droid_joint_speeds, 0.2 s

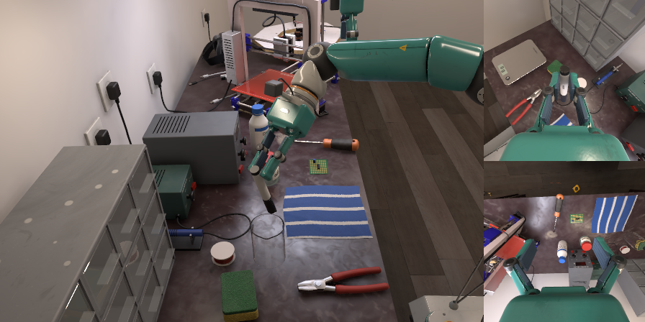R joints -2 29 66 -20 86 4, 539 -279 319, 0 0 -100, 0 100 0, 96. L joints -23 71 36 -72 77 -90, 736 122 240, 49 62 -61, 78 -62 0, 16. Torso joints 507. Camera 680 737 680, 12 -82 -56, -99 -9 -9

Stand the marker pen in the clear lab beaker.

[0.00, 0.00, 0.00, 0.00, 0.00, 0.00, 0.00, 0.05, 0.10, -0.11, -0.23, -0.08, -0.08, 0.90, 0.000]
